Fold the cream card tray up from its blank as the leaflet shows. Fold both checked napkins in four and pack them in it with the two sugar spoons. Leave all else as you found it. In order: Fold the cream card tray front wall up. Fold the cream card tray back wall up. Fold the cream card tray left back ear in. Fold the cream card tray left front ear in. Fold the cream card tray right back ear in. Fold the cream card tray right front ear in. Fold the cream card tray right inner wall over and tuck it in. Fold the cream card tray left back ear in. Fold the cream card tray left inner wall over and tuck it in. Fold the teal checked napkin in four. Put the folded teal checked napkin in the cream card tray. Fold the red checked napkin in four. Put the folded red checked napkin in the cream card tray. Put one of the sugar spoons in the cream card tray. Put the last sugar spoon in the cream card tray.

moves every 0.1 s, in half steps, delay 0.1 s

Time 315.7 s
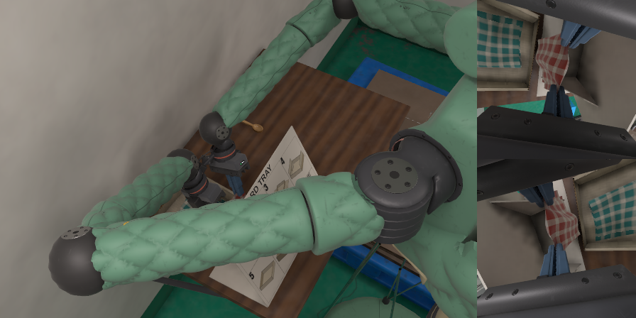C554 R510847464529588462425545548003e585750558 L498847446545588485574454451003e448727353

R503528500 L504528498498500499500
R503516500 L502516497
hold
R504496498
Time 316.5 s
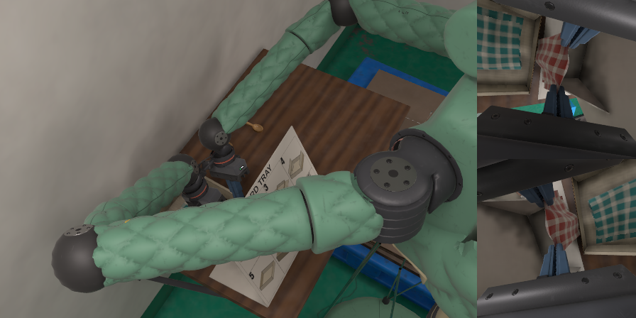C554 R510851464530587462426547548003e585753557 L498851445546588484574453452003e448729355

R505498504 L503496502
R505498504
hold
hold
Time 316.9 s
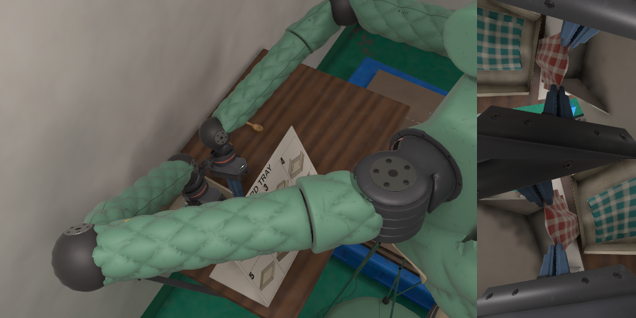C554 R510851464530587462426547548003e585753557 L498851446546588484574453452003e448729355

hold
R491506509502500501500 L493508507502500501500e498506520
R483516517502500504500 L483518517502500504500e496508529
R478522521504500505500 L476522522504500505500e497512532
R476522522504500505500 L478520521504500505500e497512528
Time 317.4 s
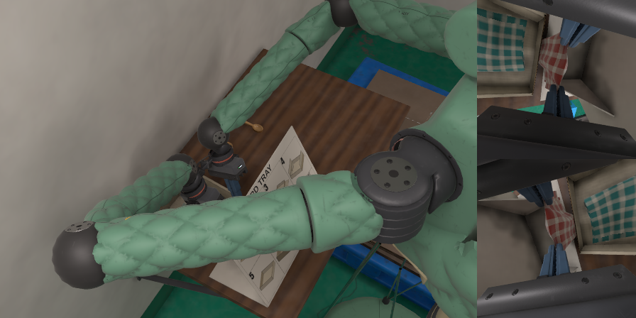C554 R508854467529588463425545549003e585754556 L495854448544588485574454451003e447730359

R479520519504500505500 L477520518504500505500e497510528
R479518519504500505500 L479518519504500505500e498514526
R479520519504500505500 L478518521504498505500e499516529
R479520519504500505500 L479520519504498505500
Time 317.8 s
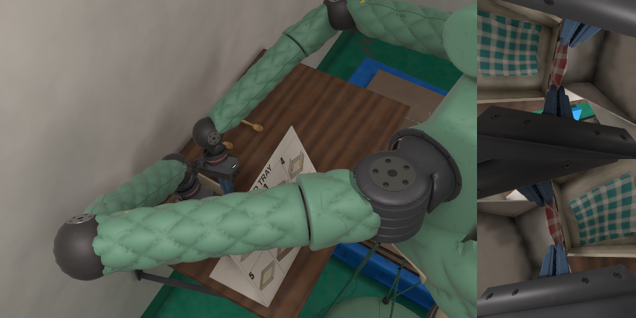C554 R502859471526590465424542550003e583756554 L490859453542590487576458450003e447731362

R479522519503500507500e488516482 L478520521503500507500
R478520521503500507500e488514482 L479520519503500507500
R478520521504500505500e485514479 L479520519504500505500
R480520518504500505500 L480520518504500505500
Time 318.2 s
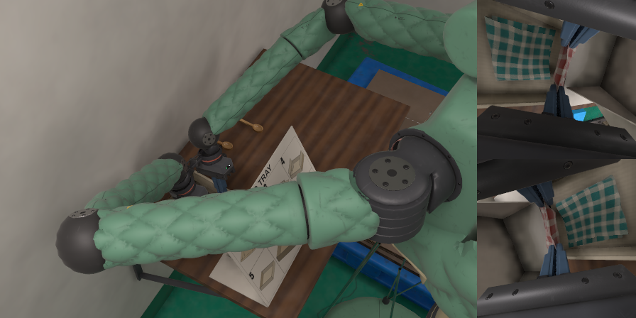C554 R497864475522591466422538550003e582757552 L485864457538592489578462450003e447733367

R480520518505500506500 L478518516504500505500
R481518516505500506500 L479518515503500507500
R478518516504500505500 L479518515503500507500
R480518518504500505500 L478518516504500505500
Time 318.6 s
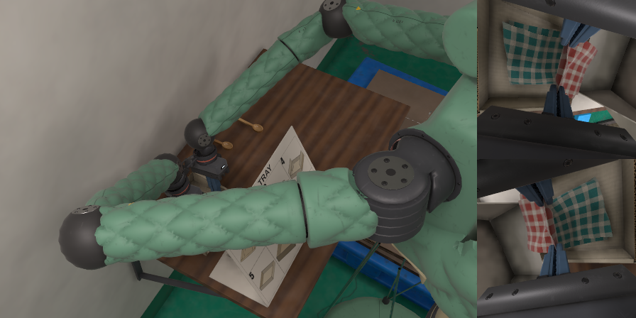C554 R492869479519593469421533552003e580760550 L480869460535593491579466449003e447735370

R480518518504500505500 L480518518504500505500
R481518516504500508500 L481518516504500508500
R483516513504500508500 L483516513504500508500e501512526
R485514511504500505500 L483514513504500505500e501512526
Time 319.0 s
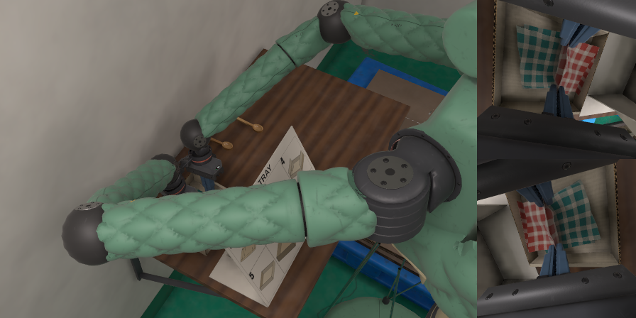C554 R487873483515595471420529552003e580762548 L475874464531595494580471448003e447737373

R485512511504500505500 L483512513504500505500e502514521
R486512512504500505500 L486512509504500505500e502514521
R486512512505500506500 L485510511505500506500e502514521
R486512512505500506500 L485510511503500507500
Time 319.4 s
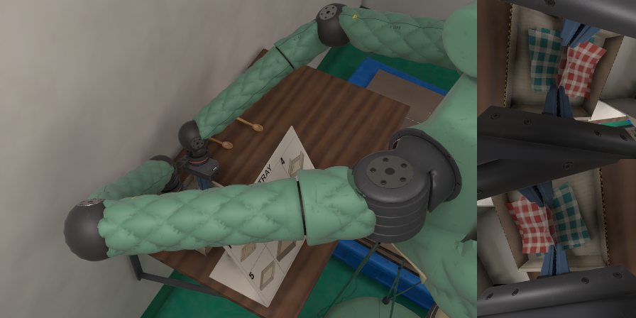C554 R483877485512596474419525553003e578763546 L471877467528596496581475447003e447738375

R486510512504500505500e485512477 L487510511503500507500
R486512512503500507500 L487512511504500505500
R485512511503500507500 L485512511504500505500
R487510508504500505500 L486510509504500505500
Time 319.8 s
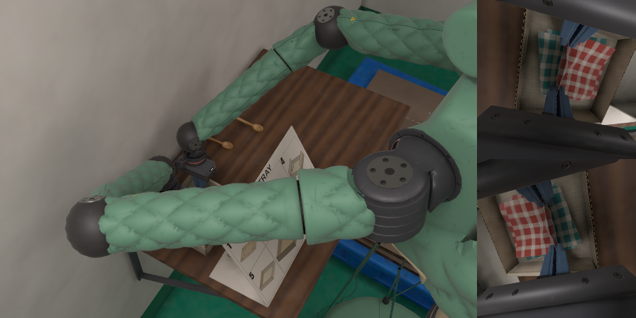C554 R479880488508597476418520553003e577764544 L467880469524597499582479446003e447740377

R494504505 L494504505
hold
R503496500502500501500 L503496500500500503500
R503496500 L503496500
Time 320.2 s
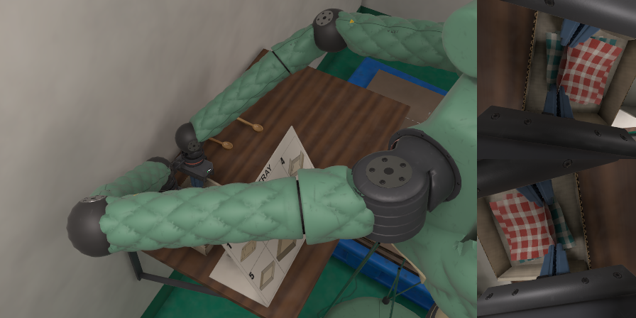C554 R478881488506597477418518554003e577764544 L466882470522598500582481446003e447740378

hold
R503498500500500500517 L503498500500500500517
R502496501
L500496500
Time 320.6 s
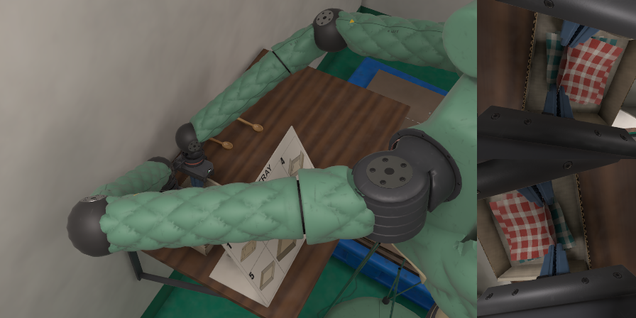C554 R478881488506597478417517554004e577764543 L466882470521598500582482446011e447740378

R502496501
R500494500 L502494501
R498490503 L498490503
R494486505 L494486505
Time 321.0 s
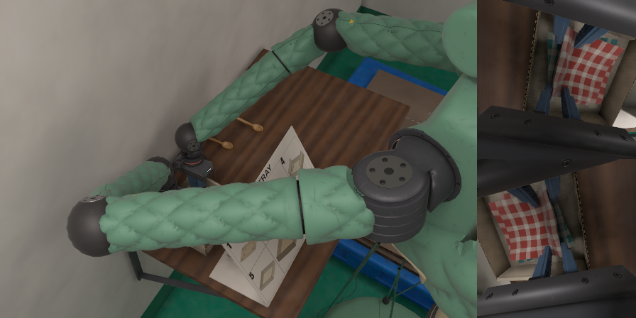C554 R477881489506597478417517554020e576764543 L465881470521598500582482446020e447740378

R494486505500500503500 L493486507500500503500
R494486505502500504500 L494486505502500504500
R495484506504500505500 L494482505504500505500
R494480505504500505500 L494480505504500505500
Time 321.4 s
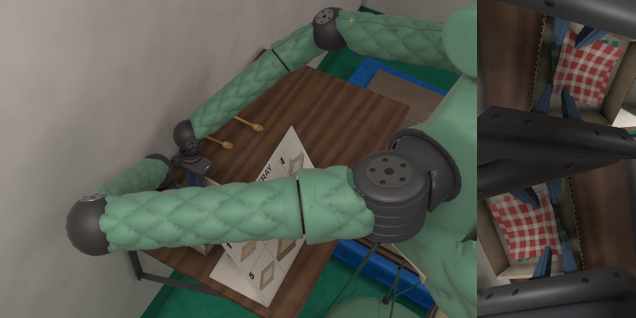C554 R475879490504598479417515554020e576762544 L463879472520598501582484446020e447739377

R494478505504500505500 L496480505504500505500
R495478506503500507500e492494494 L495478504504500505500
R499470509503500507500e493484500 L493468500504500505500
R503456512504500505500 L492456497503500507500
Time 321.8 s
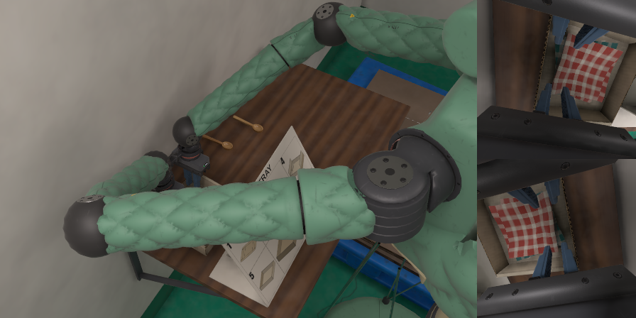C554 R473875492500598481417511554020e576758546 L461875473516599504583489445020e447736375

R519448514505500506500 L507450493504500508500e497474488
R536446511506500509500 L521446491506500509500e497476483
R544444514507500510500 L531444491506500509500e502498467
R542446513506500509500 L530446492506500509500e504510464
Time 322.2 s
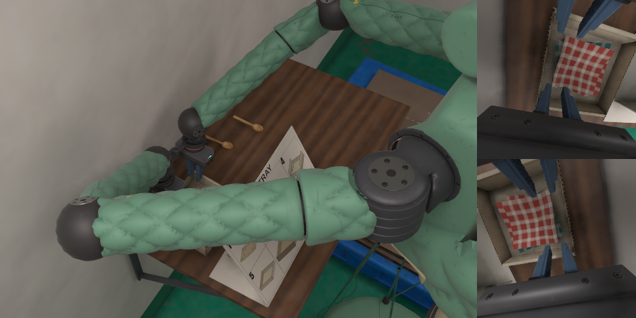C554 R478865494495599485416504555020e581747556 L463865471510599507583495445020e446730367

R525466506 L517468493e503510482
R510488503502500501500 L507488497
R503498500500500500500
hold
